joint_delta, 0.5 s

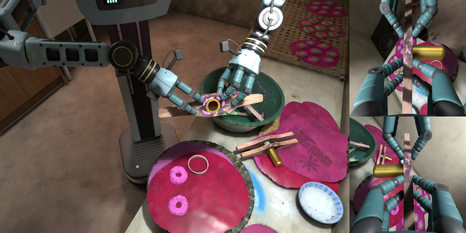R joints 80 29 -93 106 -129 35 -98, 505 102 471, 42 70 -57, 83 -4 56, 11, tips 18 -13 130, 19 14 130, -19 15 131, -19 -12 131. L joints -35 135 7 116 27 16 115, 510 197 471, 44 -60 -67, -83 2 -56, 12, tips 19 14 131, 19 -14 131, -19 -14 131, -19 14 130. Torso joints 930. Camera 879 -62 917, -60 18 -78, 29 96 -1

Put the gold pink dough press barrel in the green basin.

R507526504532505507502539t500479500i500521500m500519500r500477500 L500500499500500501500488t500463472i500549450m500549451r500451452
